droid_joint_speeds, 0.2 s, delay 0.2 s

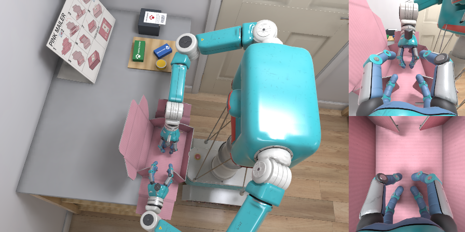R joints 72 14 -81 89 -112 55 -40, 375 123 870, 4 47 -88, 66 -68 -33, 29, tips 0 -22 123, 22 0 123, 0 20 122, -20 0 122. L joints 28 65 -50 90 -19 66 -154, 387 234 954, -8 -99 -10, -70 -2 71, 68, tips 0 42 123, 38 0 124, 0 -39 123, -39 0 123. Torso joints 482. Base. Camera 365 531 2115, 0 -42 -91, -99 -10 5

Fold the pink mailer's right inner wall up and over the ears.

[0.00, 0.00, 0.00, 0.00, 0.00, 0.00, 0.00, 0.69, 0.000, 0.000, 0.000, 0.000, 0.000, 0.000, 0.000, 0.005, 0.001, -0.010, 0.000, 0.004, 0.04, 0.17, 0.11, 0.20, 0.07, -0.04, 0.17, 0.28, 0.000, 0.077, 0.013, 0.106, 0.000, 0.024, 0.000, -0.107, 0.027, -0.106, 0.000, 0.024, 0.000, 0.000, 0.000, 0.00]
